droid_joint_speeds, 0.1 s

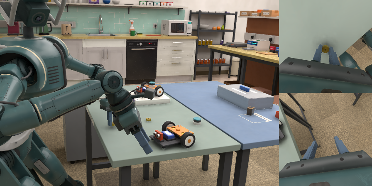R joints 25 79 -14 118 -109 77 29, 460 -396 174, 51 1 -86, 2 -100 0, 58. L joints 56 44 -72 124 -114 97 24, 346 146 26, 0 0 -100, -77 -63 0, 22. Torso joints 356. Base. Camera 390 -1156 535, 6 96 -27, 100 -5 3

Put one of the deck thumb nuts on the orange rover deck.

[0.00, 0.00, 0.00, 0.00, 0.00, 0.00, 0.00, 0.47, 0.11, -0.11, 0.31, -0.28, 0.18, 0.22, 1.06, 0.84, 0.000, 0.000, 0.000, 0.00]
